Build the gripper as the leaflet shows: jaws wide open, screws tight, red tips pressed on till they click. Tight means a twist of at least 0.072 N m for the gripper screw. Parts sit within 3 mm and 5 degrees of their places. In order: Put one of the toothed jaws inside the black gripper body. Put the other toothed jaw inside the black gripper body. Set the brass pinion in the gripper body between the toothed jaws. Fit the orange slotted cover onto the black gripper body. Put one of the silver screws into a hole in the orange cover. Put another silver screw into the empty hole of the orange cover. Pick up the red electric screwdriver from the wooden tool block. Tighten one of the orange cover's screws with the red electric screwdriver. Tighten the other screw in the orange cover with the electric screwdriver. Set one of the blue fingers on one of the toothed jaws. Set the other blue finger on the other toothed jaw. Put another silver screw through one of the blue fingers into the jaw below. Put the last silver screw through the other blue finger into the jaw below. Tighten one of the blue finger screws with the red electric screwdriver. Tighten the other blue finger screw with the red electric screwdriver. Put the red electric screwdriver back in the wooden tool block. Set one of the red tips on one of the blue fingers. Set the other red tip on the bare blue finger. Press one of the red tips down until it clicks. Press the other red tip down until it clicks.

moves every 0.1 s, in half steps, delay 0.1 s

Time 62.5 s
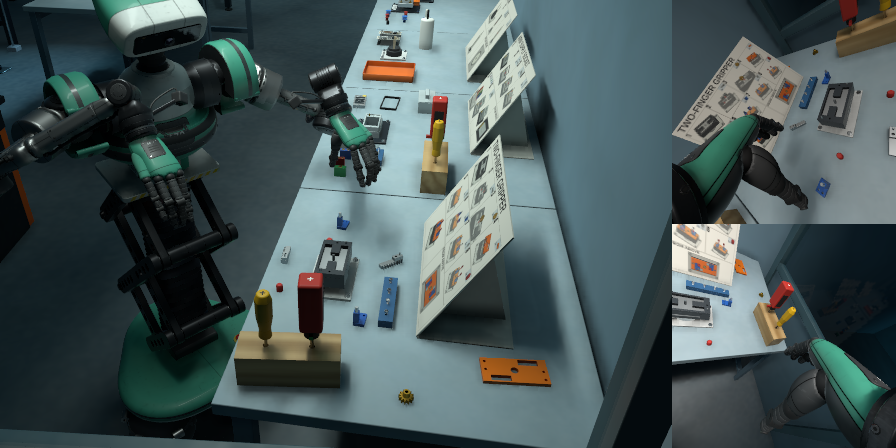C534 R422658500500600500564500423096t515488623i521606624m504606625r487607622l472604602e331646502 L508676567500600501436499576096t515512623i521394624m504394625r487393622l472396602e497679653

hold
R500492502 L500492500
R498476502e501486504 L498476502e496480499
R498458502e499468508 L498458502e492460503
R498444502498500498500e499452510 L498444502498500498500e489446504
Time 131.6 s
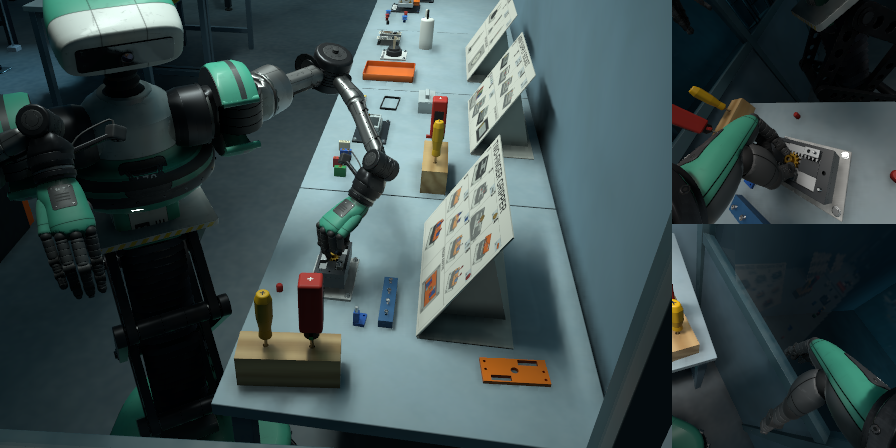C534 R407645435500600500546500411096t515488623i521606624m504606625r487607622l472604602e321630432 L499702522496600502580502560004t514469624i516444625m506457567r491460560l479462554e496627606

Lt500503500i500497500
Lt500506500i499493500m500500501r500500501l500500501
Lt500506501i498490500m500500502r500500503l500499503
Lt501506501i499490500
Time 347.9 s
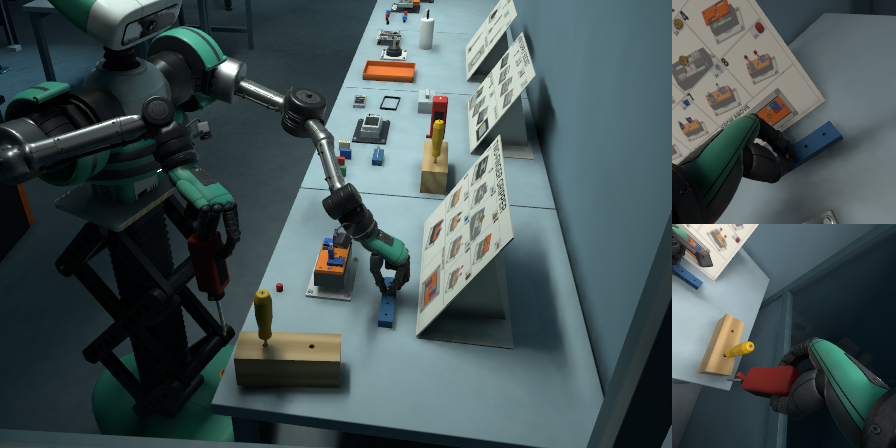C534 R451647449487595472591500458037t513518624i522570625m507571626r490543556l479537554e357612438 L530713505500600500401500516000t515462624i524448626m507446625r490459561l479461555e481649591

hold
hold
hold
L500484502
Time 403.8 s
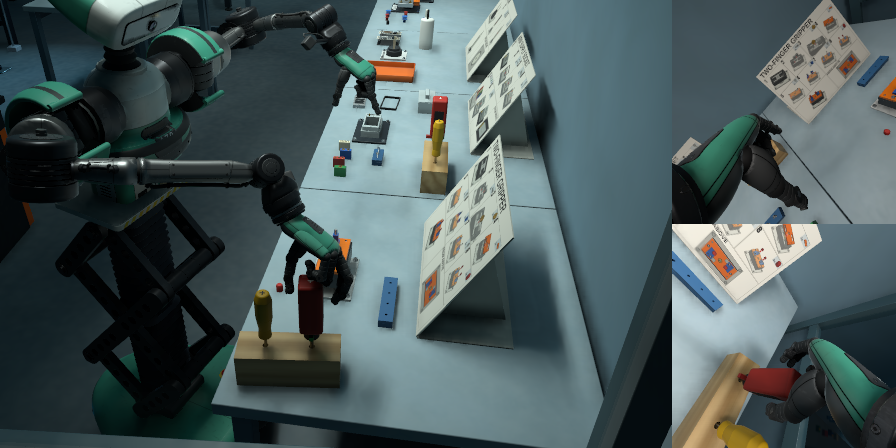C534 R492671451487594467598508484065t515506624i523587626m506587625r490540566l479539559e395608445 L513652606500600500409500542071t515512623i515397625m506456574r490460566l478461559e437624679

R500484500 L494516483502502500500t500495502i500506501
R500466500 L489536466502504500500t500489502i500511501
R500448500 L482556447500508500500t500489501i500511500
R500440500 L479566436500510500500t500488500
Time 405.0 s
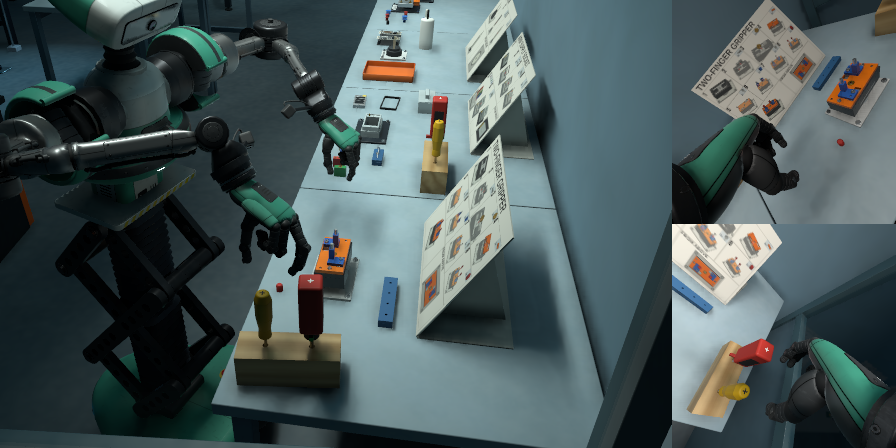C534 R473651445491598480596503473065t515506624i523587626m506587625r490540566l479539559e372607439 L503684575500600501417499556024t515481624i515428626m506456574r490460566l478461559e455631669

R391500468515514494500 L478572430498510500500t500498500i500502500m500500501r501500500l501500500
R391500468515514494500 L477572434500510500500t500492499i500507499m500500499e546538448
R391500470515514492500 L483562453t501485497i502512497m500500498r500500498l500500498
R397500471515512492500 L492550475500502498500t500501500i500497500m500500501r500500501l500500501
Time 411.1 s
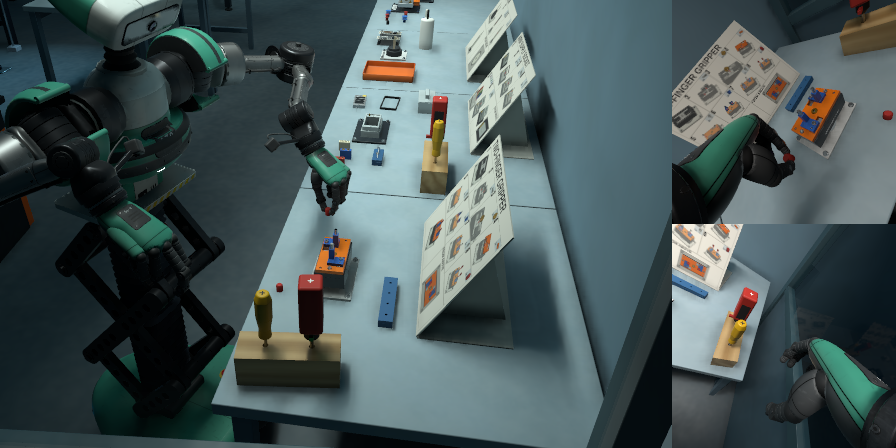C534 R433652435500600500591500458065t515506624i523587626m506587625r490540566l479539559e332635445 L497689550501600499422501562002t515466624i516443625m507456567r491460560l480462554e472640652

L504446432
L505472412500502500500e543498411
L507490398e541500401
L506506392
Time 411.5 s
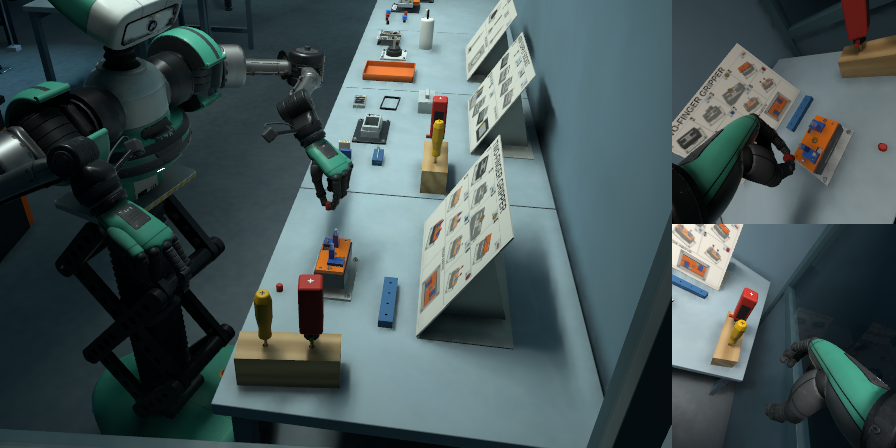C534 R433651435500600500591500458065t515506624i523587626m506587625r490540566l479539559e332635445 L498679534500600500422500563002t515466624i516443625m507456567r491460560l480462554e480638638

L505516398
L504526428498500500500
L502534462
L502526488
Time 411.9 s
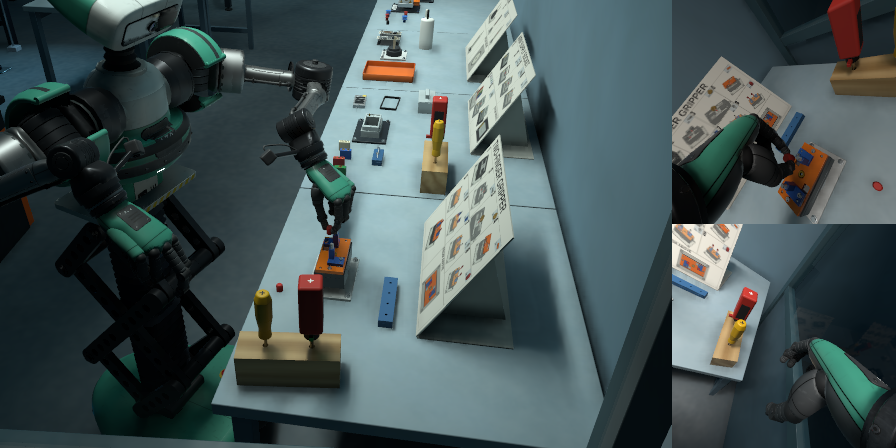C534 R433652434500600500591500458065t515506624i523587626m506587625r490540566l479539559e332635445 L499683517500600500422500563002t515466624i516443625m507456567r491460560l480462554e485640619

hold
hold
hold
hold
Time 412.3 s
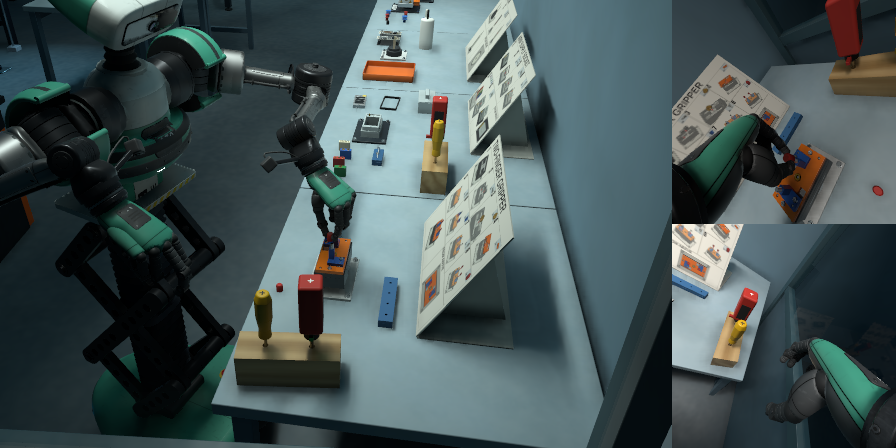C534 R433651435500600500591500458065t515506624i523587626m506587625r490540566l479539559e332635445 L499685516500600499422501563002t515467624i516443625m507456567r491460560l480462554e485642617

hold
hold
L502506502
L502510502500500502500
L502510502
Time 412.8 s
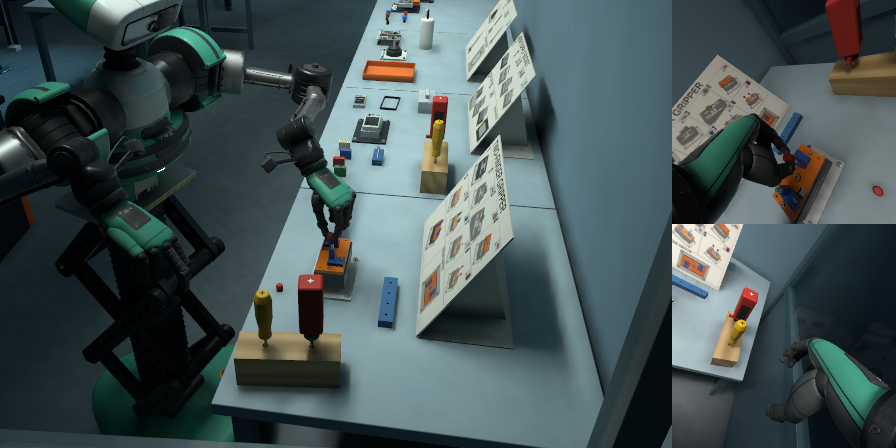C534 R433652435500600500591500458065t515506624i523587626m506587625r490540566l479539559e332635445 L499686516500600499422501563002t515467624i516443625m507456567r491460560l480462554e485642617

hold
hold
L500498500
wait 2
L500500500
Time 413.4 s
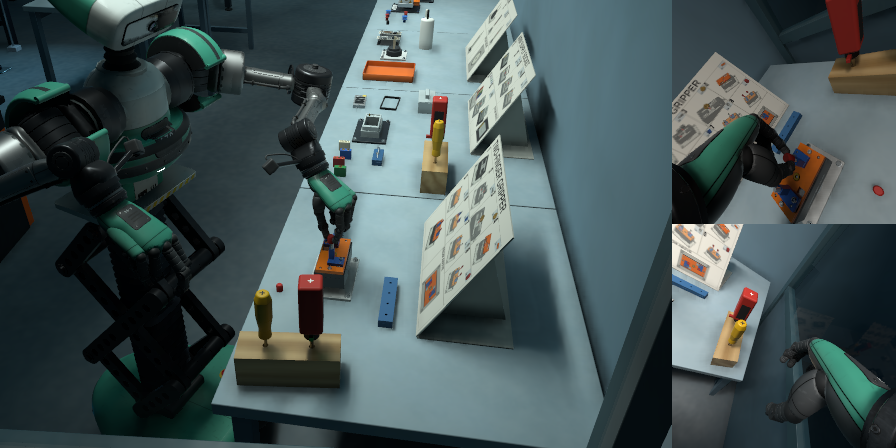C534 R433652435500600500591500458065t515506624i523587626m506587625r490540566l479539559e332635445 L499687516500600499422500563002t515467624i516443625m507456567r491460560l480462554e485643618

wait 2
L502502500498500502500
L504506503495500503500
L504508503
L502506500
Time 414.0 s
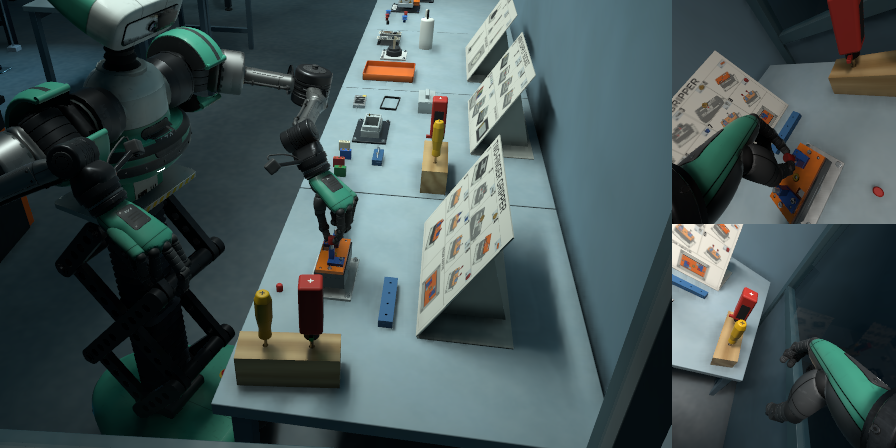C534 R433652435500600500591500458065t515506624i523587626m506587625r490540566l479539559e332635445 L500688516498600497422500563002t515467624i516443625m507456567r491460560l480462554e484643619

L500504500
L500504500
hold
L500502500
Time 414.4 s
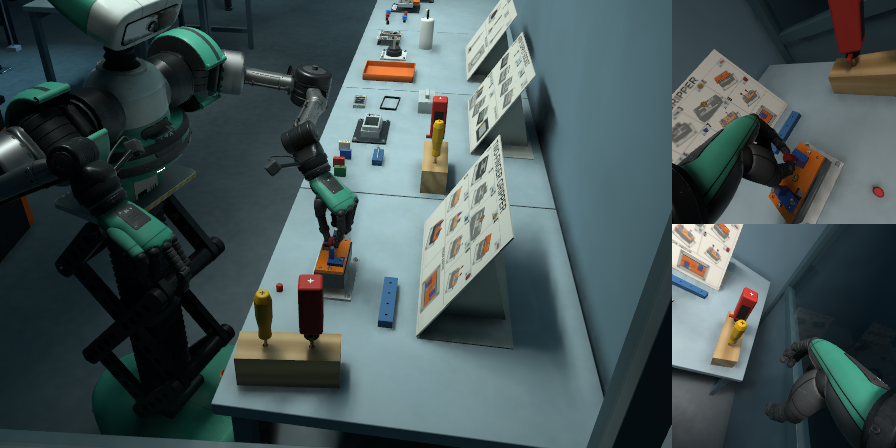C534 R433652435500600500591500458065t515506624i523587626m506587625r490540566l479539559e332635445 L500689516498600497422500563002t515467624i516443625m507456567r491460560l480462554e484644619

hold
hold
L500502500
L500504500
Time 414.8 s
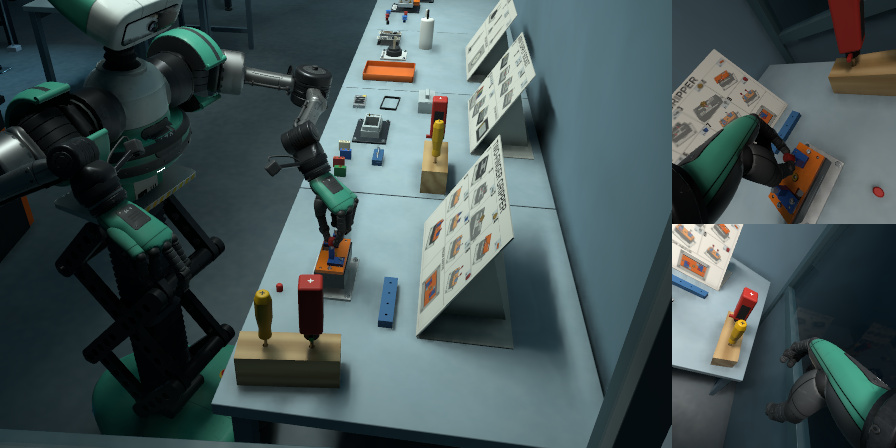C534 R433652435500600500591500458065t515506624i523587626m506587625r490540566l479539559e332635445 L500689516498600497422500563002t515467624i516443625m507456567r491460560l480462554e484644619

hold
hold
hold
Lt501489497i502509497m500500506r499500505l499499504
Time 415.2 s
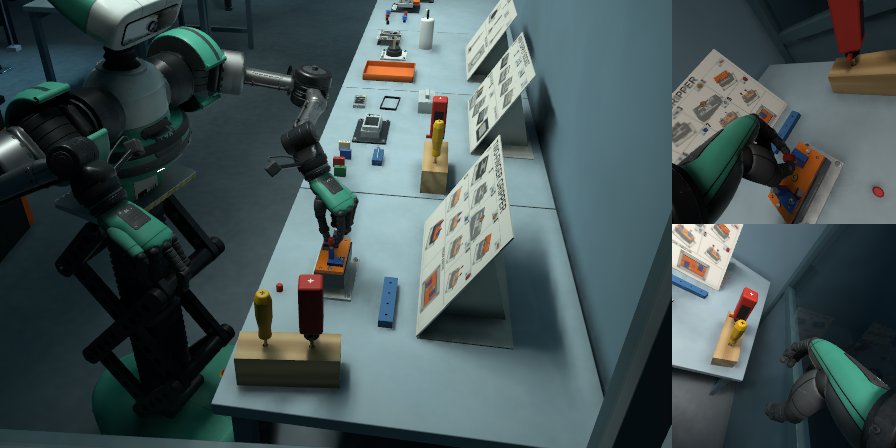C534 R433652435500600500591500458065t515506624i523587626m506587625r490540566l479539559e332635445 L500689516498600497422500563002t515467624i516443625m507456567r491460560l480462554e484644619

Lt502478492i503520491m500500503r499499502l499499502
Lt504469486i506529485m500500499r499499499l500499500
Lm500500497r500500497
Lt504470487i506528486m500500497r500500497l501499498
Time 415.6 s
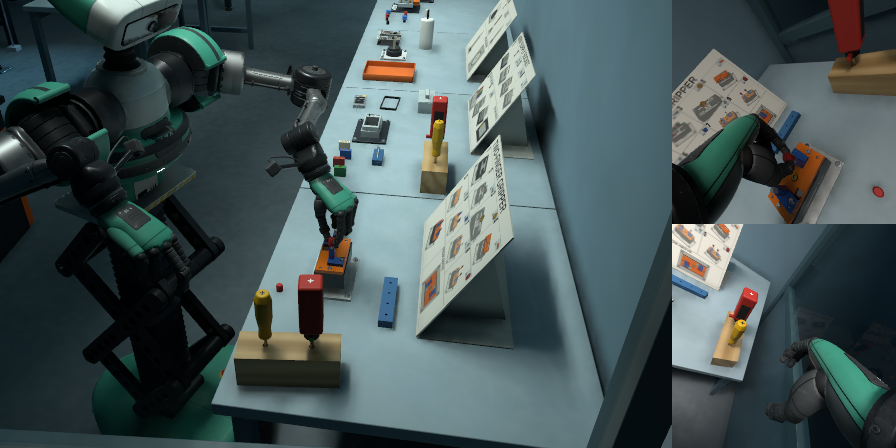C534 R433652435500600500591500458065t515506624i523587626m506587625r490540566l479539559e332635445 L500689516498600497422500563001t515465624i516443625m507456569r490459561l479461556e484644619

Lm500500497r500499497l500499498
Lr500499497l500499498
L500504500
L500506500m500500497r500499498l500499498
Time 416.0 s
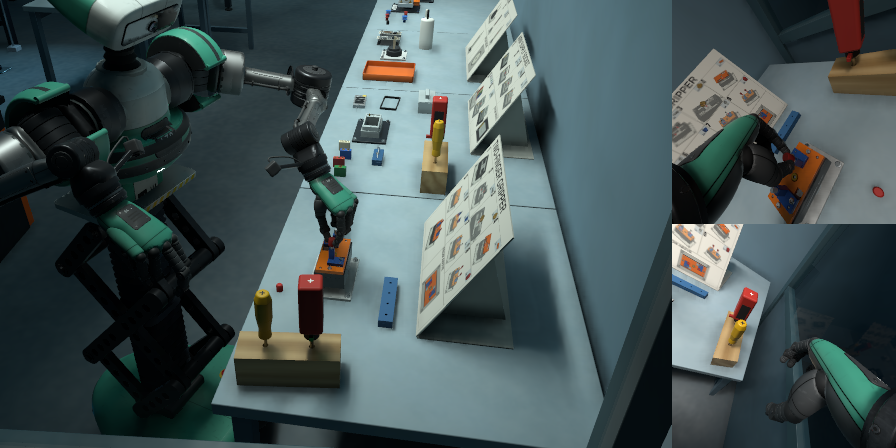C534 R433652435500600500591500458065t515506624i523587626m506587625r490540566l479539559e332635445 L500689516498600497422500563001t515465624i516443625m507456566r490459558l478459553e484644619

L500508500
L498510500
L498512500m500499499r500499499l500499499
L500514500
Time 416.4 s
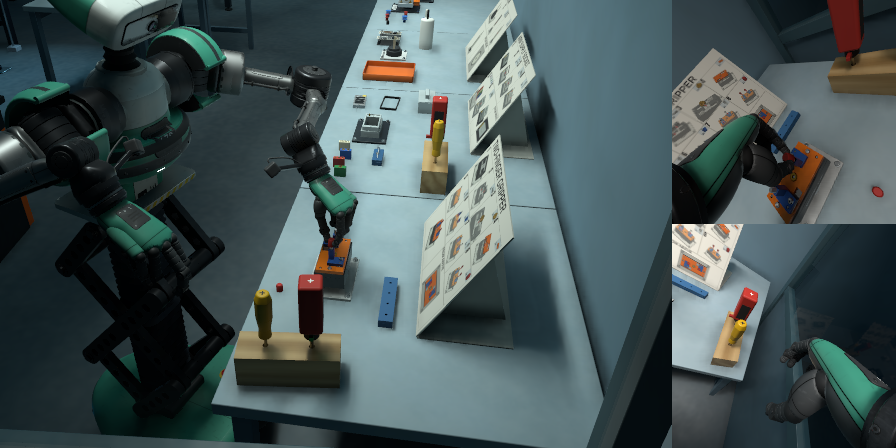C534 R433651435500600500591500458065t515506624i523587626m506587625r490540566l479539559e332635445 L499690516498600497422500563001t514465624i516443625m507456563r490458557l478459552e484644619

L500514500
hold
hold
hold
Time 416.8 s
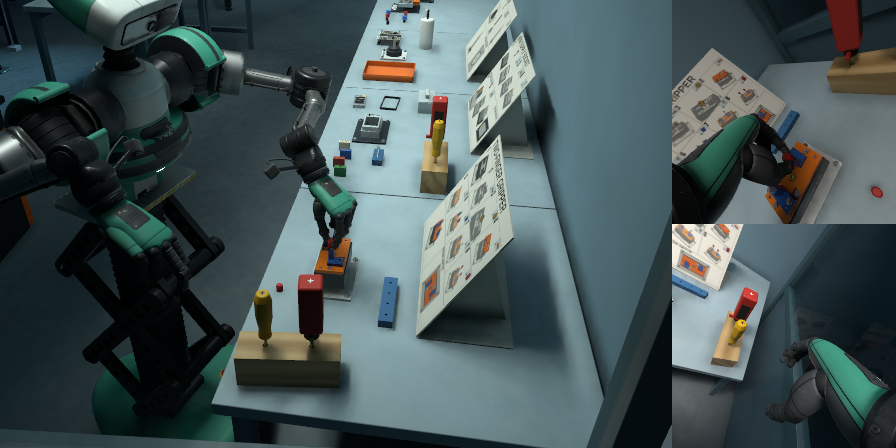C534 R433651435500600500591500458065t515506624i523587626m506587625r490540566l479539559e332635445 L499690516498600497422501563001t514465624i516443625m507455563r490457556l478458551e484645619

hold
L502508502
L502506502
L502502502
L504502501
